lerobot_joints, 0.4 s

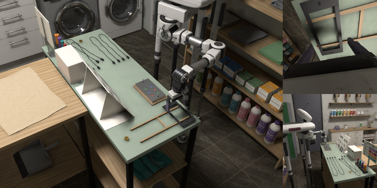R joints -92 93 86 102 86 93 97, 624 325 62, 0 -1 -100, 95 -31 0, 110. Torso joints 625. Base. Camera 1744 911 1287, -59 -44 -68, -61 79 2
{"j1.pos": -91.6, "j2.pos": 92.9, "j3.pos": 86.5, "j4.pos": 102.2, "j5.pos": 85.7, "j6.pos": 92.9, "j7.pos": 97.3, "grip.pos": 100, "t1.pos": 624.8, "forward.pos": 0.0, "left.pos": 0.0, "turn_left.pos": 0.0}

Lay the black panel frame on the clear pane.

{"j1.pos": -91.6, "j2.pos": 92.9, "j3.pos": 86.6, "j4.pos": 102.1, "j5.pos": 86.0, "j6.pos": 92.7, "j7.pos": 97.4, "grip.pos": 100, "t1.pos": 624.9, "forward.pos": 0.1, "left.pos": 0.1, "turn_left.pos": 0.0}
